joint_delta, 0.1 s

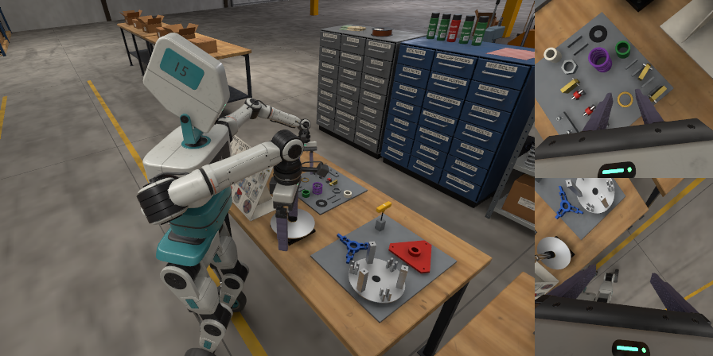R joints 139 41 -118 90 -55 98 -138, 446 -243 1185, 0 0 -100, 0 -100 0, 128. L joints 99 85 -127 67 -51 69 -106, 369 565 844, 12 -40 -91, -96 -28 0, 53. Torso joints 384. Base. Camera 583 -875 1789, -24 80 -56, 97 26 -5

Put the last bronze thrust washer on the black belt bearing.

R500500500501500500500500 L450470488466556472459500
